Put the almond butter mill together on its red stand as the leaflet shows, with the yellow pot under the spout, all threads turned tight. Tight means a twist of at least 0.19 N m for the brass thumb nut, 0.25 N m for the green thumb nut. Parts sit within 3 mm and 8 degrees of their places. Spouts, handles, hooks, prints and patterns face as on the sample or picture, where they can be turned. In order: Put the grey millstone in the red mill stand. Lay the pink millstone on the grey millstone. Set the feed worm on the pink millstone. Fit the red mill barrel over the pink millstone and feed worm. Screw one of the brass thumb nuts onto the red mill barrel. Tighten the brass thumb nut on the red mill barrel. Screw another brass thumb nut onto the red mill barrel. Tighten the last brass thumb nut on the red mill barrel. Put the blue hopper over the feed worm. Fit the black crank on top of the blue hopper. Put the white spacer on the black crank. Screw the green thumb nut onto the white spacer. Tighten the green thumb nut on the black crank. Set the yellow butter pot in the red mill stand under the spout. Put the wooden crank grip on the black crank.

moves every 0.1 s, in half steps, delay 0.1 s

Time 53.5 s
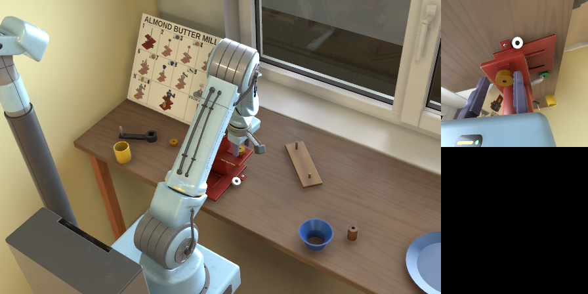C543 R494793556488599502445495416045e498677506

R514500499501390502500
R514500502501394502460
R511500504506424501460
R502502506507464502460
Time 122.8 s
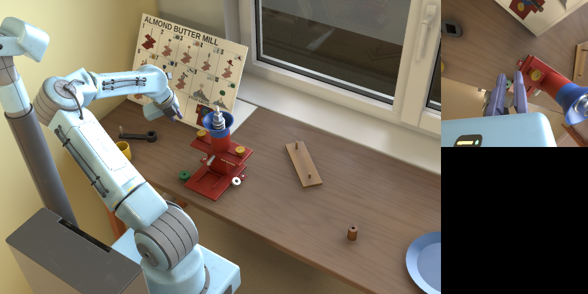C543 R449783590525592529594470515017e392702513

R440574560517490528534
R441574561515490529500
R440574563515492529500
R443568557515492526500e525544544
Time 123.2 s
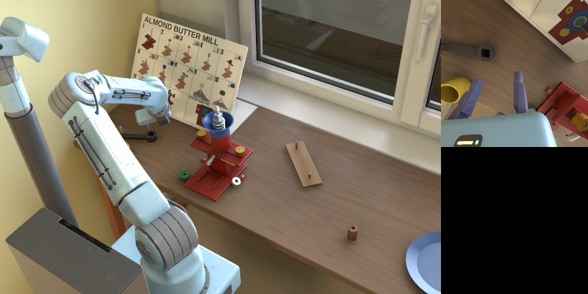C543 R436799603503591541597488520056e399706522

R455556546512492521500
R469540532510494515500
R485522517
hold
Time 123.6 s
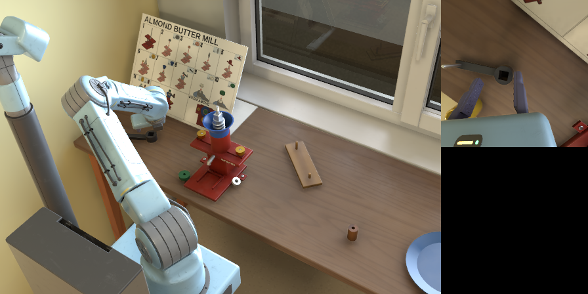C543 R427810612489587548597499524056e403714530

hold
R500500500
R500504500
R499518498
R497532500
